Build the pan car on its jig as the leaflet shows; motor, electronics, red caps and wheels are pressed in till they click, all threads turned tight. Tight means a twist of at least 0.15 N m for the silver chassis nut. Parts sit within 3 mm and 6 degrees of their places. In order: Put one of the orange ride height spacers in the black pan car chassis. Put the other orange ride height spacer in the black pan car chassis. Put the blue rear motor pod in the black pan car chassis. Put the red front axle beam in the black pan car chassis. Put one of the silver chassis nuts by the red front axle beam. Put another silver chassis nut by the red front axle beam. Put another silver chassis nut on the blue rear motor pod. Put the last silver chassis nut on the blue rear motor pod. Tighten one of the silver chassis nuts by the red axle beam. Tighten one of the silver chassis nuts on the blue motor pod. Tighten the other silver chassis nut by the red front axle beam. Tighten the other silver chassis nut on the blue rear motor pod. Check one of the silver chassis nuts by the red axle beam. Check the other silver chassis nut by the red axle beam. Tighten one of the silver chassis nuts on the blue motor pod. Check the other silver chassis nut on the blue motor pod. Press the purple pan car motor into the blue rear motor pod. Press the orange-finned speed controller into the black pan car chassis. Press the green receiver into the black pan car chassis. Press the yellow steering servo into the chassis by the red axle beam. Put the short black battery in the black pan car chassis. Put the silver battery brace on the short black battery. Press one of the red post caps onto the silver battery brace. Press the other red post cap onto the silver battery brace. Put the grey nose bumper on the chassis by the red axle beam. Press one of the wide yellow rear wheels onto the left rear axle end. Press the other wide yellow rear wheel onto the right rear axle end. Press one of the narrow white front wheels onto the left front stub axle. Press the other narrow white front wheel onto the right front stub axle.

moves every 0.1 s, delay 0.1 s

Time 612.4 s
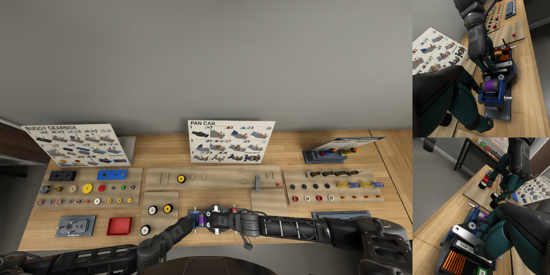C569 R516711221496600500400496504011t514532624i524557625m506558625r490543556e621624219 L477697215499600500418499443036t515489624i515417625m506456574r490460566e372616200 E500569

Rt501509498i499496499m500496499
Rt500499500i500499500m500499500
Rt500498500i500502500m500502500
Rt500496500i500504500m500504500
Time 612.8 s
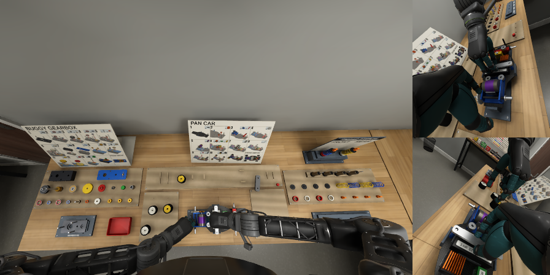C569 R516711221496600500400496504013t514531624i524558626m507559626r490543556e621624219 L477697215499600500418499443036t515489624i515417625m506456574r490460566e372616200 E500569

Rt500494500i500509500m500508500r500499502
Rm500507500r500498506
Rt501495500i500504500m500504500r500497507
Rt501496500r500498506
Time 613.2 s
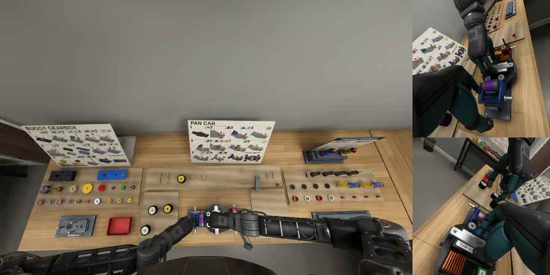C569 R516711221496600500400496504026t514526624i524566626m507567626r490541560e621624219 L477697215499600500418499443036t515489624i515417625m506456574r490460566e372616200 E500569

R500498500r500499504
R502493500r500500503
R502487500t500502501
R502484500t500503500
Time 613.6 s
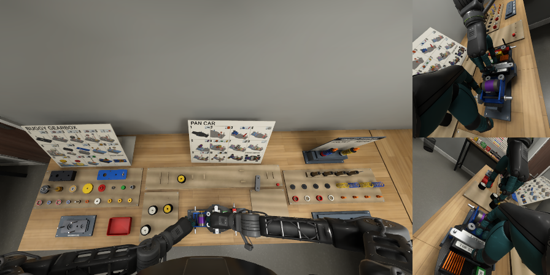C569 R517709221496600500400496504029t515523624i524567626m507567626r490540565e622623219 L477697215499600500418499443036t515489624i515417625m506456574r490460566e372616200 E500569

R500486500t500503500
R500493500
Rt500501500
hold
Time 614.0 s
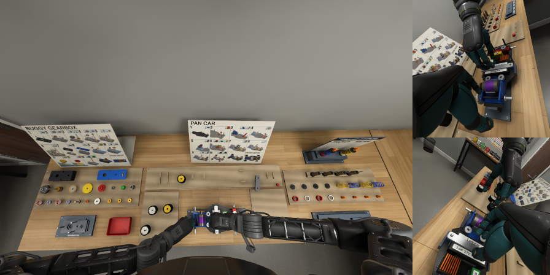C569 R517704221496600500400496504026t515526624i524567626m507567626r490540566e624621219 L476697215499600500418499443036t515489624i515417625m506456574r490460566e372615200 E500569

R500500500
Rt500499500i500502500m500499499
Rt500491501i499512502m499492494
Rt500477502i497525502m498479476
Rt500468500i495532499m499479462
Rt500471497i494526496m499489460
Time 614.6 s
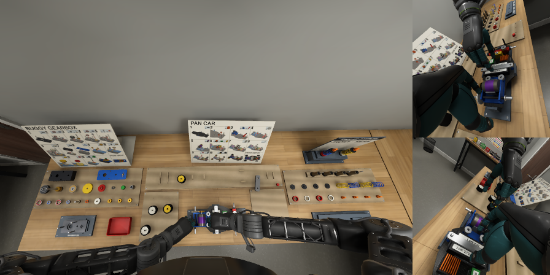C569 R517704221496600500400496504043t515511627i522586628m506550608r490540566e624621219 L477697215499600500418499443036t515489624i515417625m506456574r490460566e372615200 E500569

Rm501497478
Ri496505498m501499490
Rm501500496
hold
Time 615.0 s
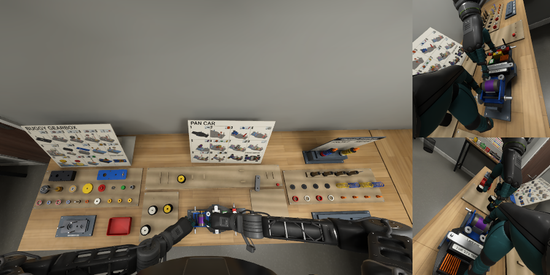C569 R517704221496600500400496504072t515488623i516606624m506543577r490540566e624621219 L477697215499600500418499443036t515489624i515417625m506456574r490460566e372616200 E500569

R507497499500504500500t500511502i499489502
R521491496500511500500
R536487492500518499500t500514501i500487501
R546488490500523498500t500510500i500489500
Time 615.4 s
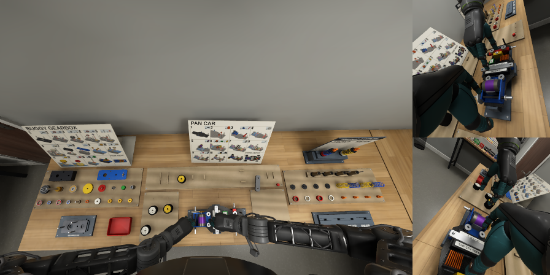C569 R522702220496600500401496514057t515498625i515595626m506544575r490540566e627618215 L476697215499600499418499443036t515489624i515417625m506456574r490460566e372616200 E500569

R551491490500526498500t500508499i500490499
R553497490500527498500t500509500i500490500e521456470
R554502489499528498500t500510500i500495500e516459482
R553510490499528499500t500508500i500495500e510468490
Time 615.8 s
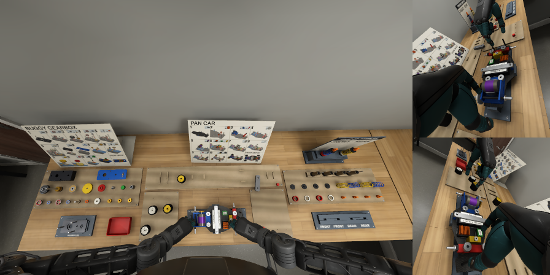C569 R543697216500600501413499549038t515510625i515582625m506544575r490540566e636598199 L476695216500600499418499443036t515489624i515417625m506456574r490460566e371614202 E500569

R553518489499528499500t500502500i500496500
R551525490500527499500t500502500
R548529491500526499500i500497500m500500499
R540528492499521499500t500509499i501491499m500500497r500500498
